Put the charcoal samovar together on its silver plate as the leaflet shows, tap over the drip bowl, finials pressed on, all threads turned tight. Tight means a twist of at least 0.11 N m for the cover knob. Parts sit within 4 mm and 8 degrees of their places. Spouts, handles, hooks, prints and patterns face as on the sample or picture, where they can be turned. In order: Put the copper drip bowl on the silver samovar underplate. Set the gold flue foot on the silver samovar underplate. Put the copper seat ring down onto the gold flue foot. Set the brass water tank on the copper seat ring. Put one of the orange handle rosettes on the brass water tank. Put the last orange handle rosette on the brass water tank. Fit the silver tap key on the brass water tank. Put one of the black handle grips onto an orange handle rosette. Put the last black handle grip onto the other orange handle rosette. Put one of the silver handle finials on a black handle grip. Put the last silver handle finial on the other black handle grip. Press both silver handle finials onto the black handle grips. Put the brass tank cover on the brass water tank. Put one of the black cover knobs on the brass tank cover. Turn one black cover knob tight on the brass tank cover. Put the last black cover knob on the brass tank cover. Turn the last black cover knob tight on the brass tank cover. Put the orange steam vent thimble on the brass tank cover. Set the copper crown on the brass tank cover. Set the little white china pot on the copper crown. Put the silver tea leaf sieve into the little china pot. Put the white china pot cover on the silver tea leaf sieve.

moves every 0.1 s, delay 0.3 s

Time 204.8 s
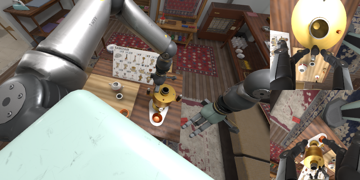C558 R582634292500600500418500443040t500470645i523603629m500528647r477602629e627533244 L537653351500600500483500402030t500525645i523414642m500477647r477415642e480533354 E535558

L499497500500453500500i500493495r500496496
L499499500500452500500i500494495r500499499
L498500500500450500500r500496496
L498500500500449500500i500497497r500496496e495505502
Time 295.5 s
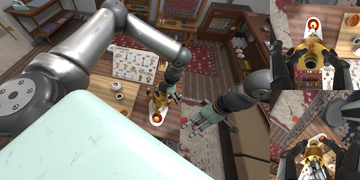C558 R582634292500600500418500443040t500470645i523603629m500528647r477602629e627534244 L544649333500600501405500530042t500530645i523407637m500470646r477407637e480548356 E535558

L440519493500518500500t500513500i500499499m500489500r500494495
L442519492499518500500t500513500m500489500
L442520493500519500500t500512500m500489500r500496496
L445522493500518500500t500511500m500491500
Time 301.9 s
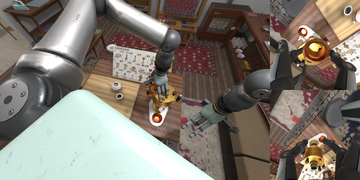C558 R582634292500600500418500443040t500470645i523603629m500528647r477602629e627534244 L535636341499600500450500586071t500549645i523416643m500460646r477422645e469535357 E535558

L515518505
L506520502
L500514501
L498508500
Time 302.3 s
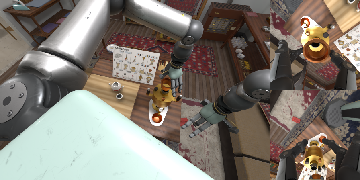C558 R582634292500600500418500443040t500470645i523603629m500528647r477602629e627534244 L551631346500600500450500587071t500549645i523416643m500460646r477422645e482533353 E535558

hold
hold
hold
hold
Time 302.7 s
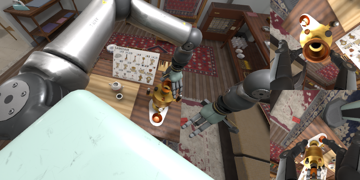C558 R582634292500600500418500443040t500470645i523603629m500528647r477602629e627534244 L553638346500600500450500587071t500549645i523416643m500460646r477422645e485537353 E535558

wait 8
L498499499
hold
hold
hold
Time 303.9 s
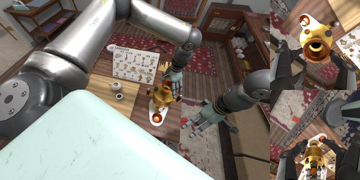C558 R582634292500600500418500443040t500470645i523603629m500528647r477602629e627534244 L553638346500600500450500587071t500549645i523416643m500460646r477422645e485537353 E535558

L498505500
L498510499
L498511499
L498510500
L498510500
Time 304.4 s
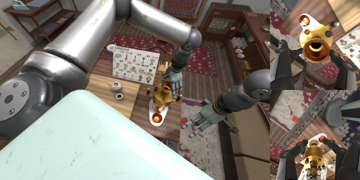C558 R582634292500600500418500443040t500470645i523603629m500528647r477602629e627534244 L553639346500600500450500587071t500549645i523416643m500460646r477422645e485538353 E535558

L499509500
L499507500
L499506500
L499504499
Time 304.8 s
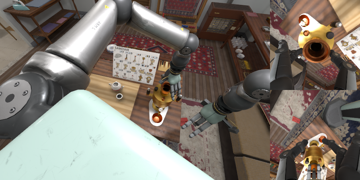C558 R582634292500600500418500443040t500470645i523603629m500528647r477602629e627534244 L553643346500600500450500587071t500549645i523416643m500460646r477422645e485541353 E535558

hold
hold
hold
L498501500t500494500i500498499m500510499
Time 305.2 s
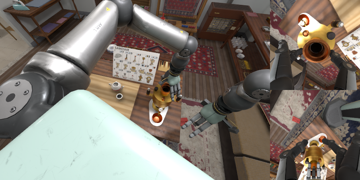C558 R582634292500600500418500443040t500470645i523603629m500528647r477602629e627534244 L553645346500600500450500587071t500549645i523416643m500460646r477422645e486542353 E535558

L498502500t500501500i500499500m500501500
Lm500499500
hold
Lt500501500i500501500m500499500
L499500500i500499500m500499500r500498499
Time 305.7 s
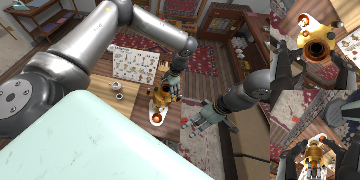C558 R582634292500600500418500443040t500470645i523603629m500528647r477602629e627534244 L553646346500600500450500587074t500551645i523415643m500459646r477422645e486542354 E535558

L499494500t500505500i500497498m500494500r500494497
L497486500t500509500i500489493m500488500r500487493
L491478503500501500500t500510500i500488492m500487500r500486492e491479500
L483474507500503500500t500511500i500487490m500487500r500487492e484475501
L472481512500506500500t500510500m500489500r500489492
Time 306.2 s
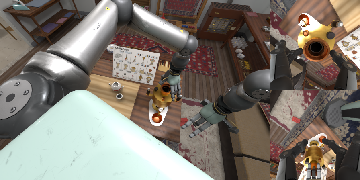C558 R582634292500600500418500443040t500470645i523603629m500528647r477602629e627534244 L553644346500600500450500587080t500553645i523414642m500455646r477418643e486542353 E535558

L462494517500509500500t500510500i500496497m500489500r500491493
L454507521499510500500i500496496
L448515523499512500500t500502500i500496496
L447518523500512500500t500499500e456500504
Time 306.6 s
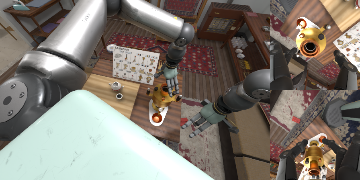C558 R582634292500600500418500443040t500470645i523603629m500528647r477602629e627534244 L544635350500600501456500590109t500566645i523402633m500439647r477402633e477534355 E535558

L447518524500512500500t500498500r500499499e458498501
L446518524500512500500e456501499
L448518523500512500500e453512498
L446519525501513500500e452516496
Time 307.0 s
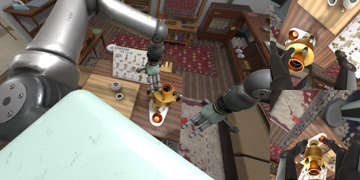C558 R582634292500600500418500443040t500470645i523603629m500528647r477602629e628534244 L522640361500600500473500596117t500569645i523398630m500434647r477398630e458535358 E535558

L448518525501512500500e454513493
L447518524500512500500e459514491
L446519524500513500500e458516488
L448520525501512500500e463515487
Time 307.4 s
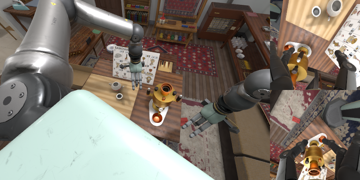C558 R583634292500600500418500443040t500470645i523603629m500528647r477602629e628534244 L499648371500600500492500600117t500568645i523398629m500434647r477398629e438541357 E535558

L450524523501511500500e471512488
Re500495498 L454530522500511500500e479513491
L458540520500510500500e488516493
L467548516501508500500
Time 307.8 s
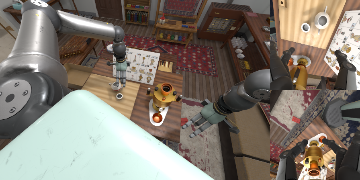C558 R583634292500600500418500443040t500470645i523603629m500528647r477602629e628533244 L476656382500600500510500600117t500568645i523398629m500434647r477398629e421548353 E535558

L476551512501506500500
L485548507
L492539503501502500500
L496528501
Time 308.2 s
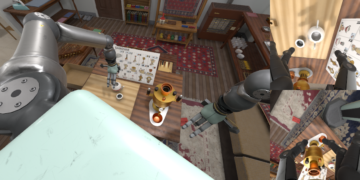C558 R583634292500600500418500443040t500470645i523603629m500528647r477602629e628534243 L460674390500600500523500597117t500568645i523398629m500434647r477398629e417556351 E535558

L498517501e501508499
L499509500e497504498
hold
L499501500
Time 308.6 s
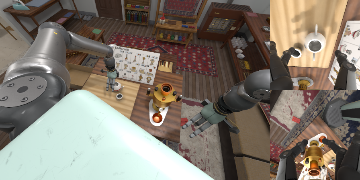C558 R583634292500600500418500443040t500470645i523603629m500528647r477602629e628534243 L457689391499600500526500597117t500568645i523398629m500434647r477398629e422564352 E535558

hold
hold
hold
hold
hold
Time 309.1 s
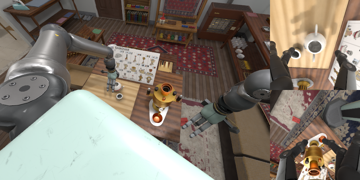C558 R583634292500600500418500443040t500470645i523603629m500528647r477602629e628534243 L457690391499600500526500597117t500568645i523398629m500434647r477398629e422566352 E535558

hold
L499509500t500497500m500503500
L499518499t500494500m500507500
L499527498t500491500m500510500
L499533499t500490500m500510500
L499527499m500511500
L499518499t500494499m500511500
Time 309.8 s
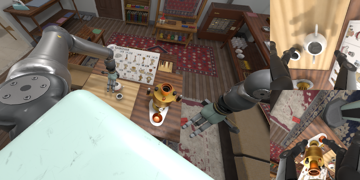C558 R583634292500600500418500443040t500470645i523603629m500528647r477602629e628534244 L457694391499600500526500597111t500565645i523398629m500437647r477398629e424568352 E535558

L499509500t500494499m500505500
Lt500503500m500503500
Lt500496501i500503503m500513500r500504503
Lt500489502i500506505m500524499r500506505
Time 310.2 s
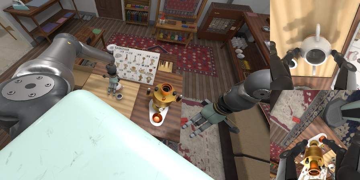C558 R583634292500600500418500443040t500470645i523603629m500528647r477602629e628534243 L457705390499600500526500597089t500557645i523398629m500449647r477398629e429575352 E535558

L499502500t500484501i500506505m500525498r500506505
Lt500481500i500506505m500528496r500506505
L499501500t500479499i500506505r500506505
L499496500i500507505r500507505
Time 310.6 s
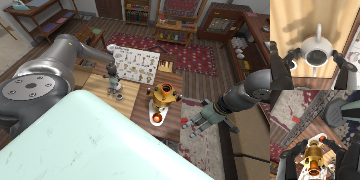C558 R583634292500600500418500443040t500470645i523603629m500528647r477602629e628534244 L457705390499600500526500597087t500557645i523400631m500453647r477401632e429576352 E535558

L499488500t500481500i500507504r500507504
L500474500t500481500i500507504m500528496r500507504
L503460498i500507504r500507504
L508447496i500507504r500507504
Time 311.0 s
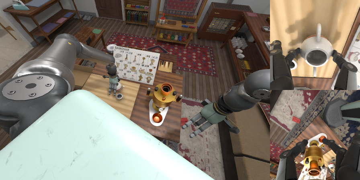C558 R583634292500600500418500443040t500470645i523603629m500528647r477602629e628534243 L457705390499600500526500597085t500556645i523407637m500453647r477408637e428575352 E535558

L514442492i500507504r500507504
L522441489e485469497
L529446486499500500500e495472500
L538450482
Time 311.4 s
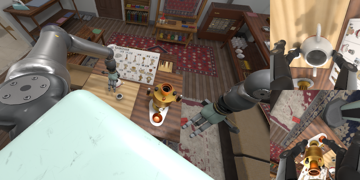C558 R583634292500600500418500443040t500470645i523603629m500528647r477602629e628534243 L459688389500600501526499597085t500556645i523416642m500453647r477416642e420565351 E535558

L542458479
L547464477
L551469476
L552472475
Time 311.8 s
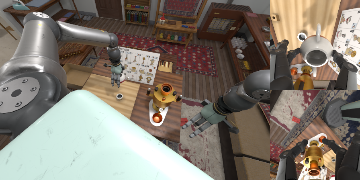C558 R583635292500600500418500443040t500470645i523603629m500528647r477602629e628534244 L472664383500600501526499597085t500556645i523421645m500453647r477421645e417555351 E535558

L553474474e540478512
L553475474e546473510
L554474474e551468506
L551476475e549472502
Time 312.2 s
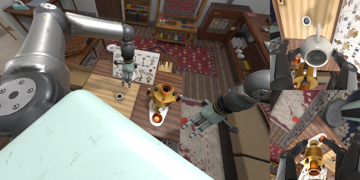C558 R583635292500600500418500443040t500470645i523603629m500528647r477602629e628534244 L494649373500600501526499597086t500556645i523421645m500453647r477421645e428551356 E535558

L552474475e552468497
L551474475e553471493
L551474476500500500500e550478491
L547477477e545478488
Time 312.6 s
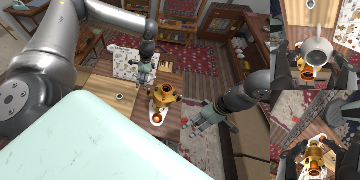C558 R583634292500600500418500443040t500470645i523603629m500528647r477602629e628534244 L518637362500600501526500597086t500556645i523421645m500453647r477421645e450539359 E535558

L542481480e543476484
L532492485e533485487
L522504489e524497492
L510511494
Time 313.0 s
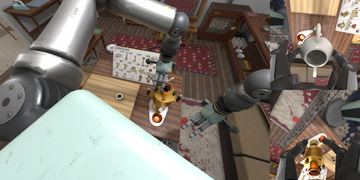C558 R582634292500600500418500443040t500470645i523603629m500528647r477602629e627534244 L541626351500600500526500597086t500556645i523421645m500453647r477421645e471530355 E535558

L502513498
L499508500
hold
hold
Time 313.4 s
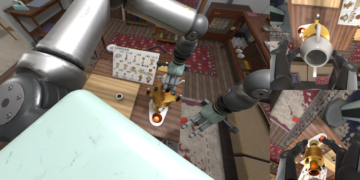C558 R582634292500600500418500443040t500470645i523603629m500528647r477602629e627534244 L552627346500600500526500597086t500556645i523421645m500453647r477421645e482528352 E535558

hold
L498500500
hold
hold
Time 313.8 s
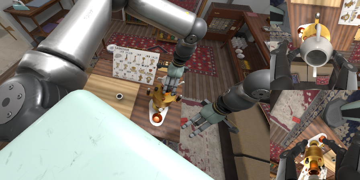C558 R582634292500600500418500443040t500470645i523603629m500528647r477602629e627534244 L552629346500600500526500597086t500556645i523421645m500453647r477421645e483530352 E535558

hold
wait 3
L499507500
L499513500500501500500
L499515500
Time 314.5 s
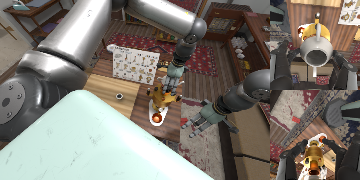C558 R582634292500600500418500443040t500470645i523603629m500528647r477602629e627534244 L552629346500600500526500597086t500556645i523421645m500453647r477421645e483530352 E535558

L499514500
L498511500
L498508499
L498505499
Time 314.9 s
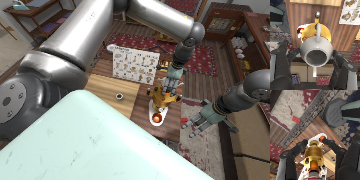C558 R582634292500600500418500443040t500470645i523603629m500528647r477602629e627534244 L552633346500600500527500596086t500556645i523421645m500453647r477421645e484532352 E535558

hold
hold
L499502500t500490501m500514499
Lt500499500m500500501
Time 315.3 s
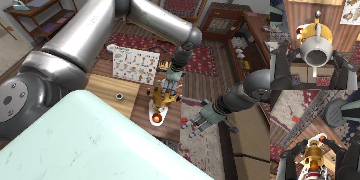C558 R582634292500600500418500443040t500470645i523603629m500528647r477602629e627534244 L552637346500600500527500596086t500556645i523421645m500453647r477421645e485535353 E535558

Lt500501500m500499500
hold
Lt500501500m500501500
L498500500t500501500m500499500
L497494500t500505501i500498499m500496500r500498499
L494488501t500508501i500488493m500491500r500488493
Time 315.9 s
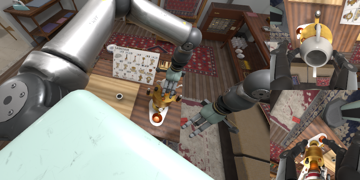C558 R582634292500600500418500443040t500470645i523603629m500528647r477602629e627534244 L552637346500600500527500596090t500558645i523421645m500450647r477421645e485535353 E535558

L486489502t500506500i500483490m500491500r500483490
L475495504i500484489r500483489
L462507508t500500499i500489492r500489492e467495508
L450519511t500499500i500496496r500494495e458501510
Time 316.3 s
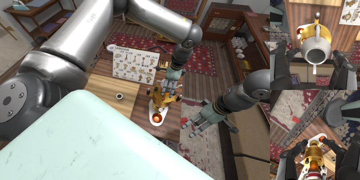C558 R582634292500600500418500443040t500470645i523603629m500528647r477602629e627534244 L551634346500600500527500596102t500564645i523414641m500444647r477415642e483533353 E535558

L443525512t500498500i500493494r500496496e454506509
L441527512t500497500i500495496r500496497e451508507
L442526511t500497500e449510504
L441526512
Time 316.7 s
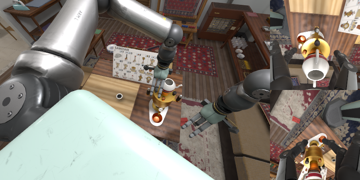C558 R582634292500600500418500443040t500470645i523603629m500528647r477602629e627534244 L533638350500600500527500596106t500565645i523402633m500441647r477401632e469533357 E535558

L441527513e443520497
L441528513500499499500e438529492
L440529512e440526487
L442530512e448522484
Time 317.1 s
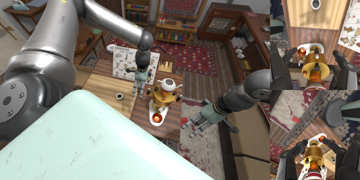C558 R583634292500600500418500443040t500470645i523603629m500528647r477602629e628534244 L508649356500600500527500596103t500562645i523398629m500441647r477398630e447539359 E535558

L447538511e459521483
L454545511
L464551509e482520490
L472555507e492522494
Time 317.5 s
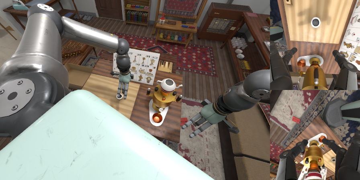C558 R583634292500600500418500443040t500470645i523603629m500528647r477602629e628534244 L483662362500600500526500597103t500561645i523397629m500440647r477398629e423551354 E535558

L483551504e503520499
L490544502e508514502
L496529501
L498518501
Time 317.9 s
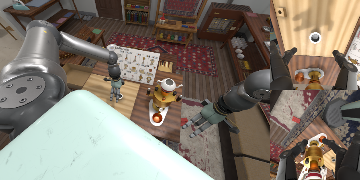C558 R583634292500600500418500443040t500470645i523603629m500528647r477602629e628534244 L468684365500600500526500597103t500561645i523397629m500440647r477398629e415562350 E535558

L499509500
hold
L499501500
hold
